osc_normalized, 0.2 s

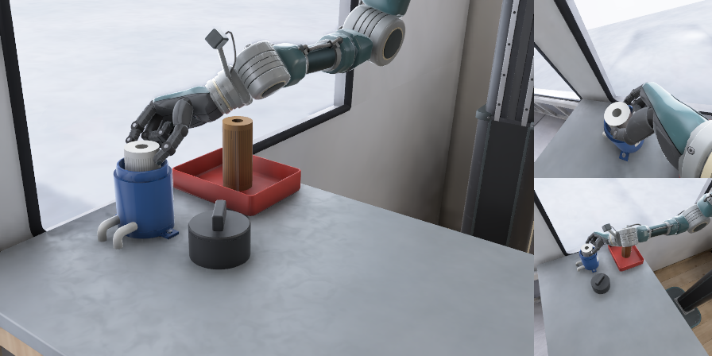R 580 -375 946, 76 0 -65, 0 -100 0, 30, tips 15 16 124, 15 76 125, 6 45 62, -10 42 56, -22 42 51. Base. Camera 1200 313 1298, -74 -54 -40, -60 80 2

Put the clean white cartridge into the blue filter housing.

[-0.001, 0.001, -0.005, 0.000, 0.000, 0.000, 0.68, 0.000, 0.000, 0.000, 0.000, 0.000, 0.000, 0.000, 0.000, 0.000, 0.000, 0.000, 0.000, 0.000, 0.000, 0.000, 0.000, 0.000, 0.000]
